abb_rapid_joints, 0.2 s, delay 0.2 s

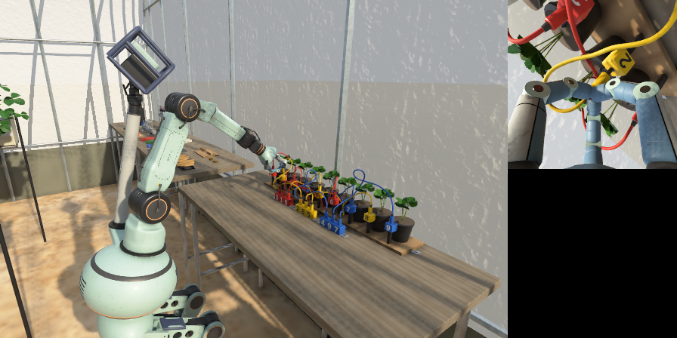R joints -12 6 105 -69 19 -36, 625 52 129, 76 -12 -64, -12 94 -33, 0, tips 0 -8 133, 5 4 130, -8 7 134. Torso joints 68. Base. Camera -234 -1079 561, 50 81 -30, 85 -52 -1
MoveAbsJ [-11.6,5.7,105.0,-69.1,18.8,-35.9], vmax, fine, tool0;
g_MoveTo 0.3;
Set_thumb [0.0,-8.0,133.5];
Set_index [4.8,3.6,130.5];
Set_middle [-7.7,6.9,134.1];
Set_torso [68.0];
Set_base [0.0,0.0,0.0];

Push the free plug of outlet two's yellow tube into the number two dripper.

MoveAbsJ [-11.7,6.6,104.6,-70.5,18.7,-34.6], vmax, fine, tool0;
g_MoveTo 4.9;
Set_thumb [0.0,7.1,121.4];
Set_index [-10.2,-5.8,116.4];
Set_middle [11.8,-7.0,114.1];
Set_base [-0.1,0.0,0.0];
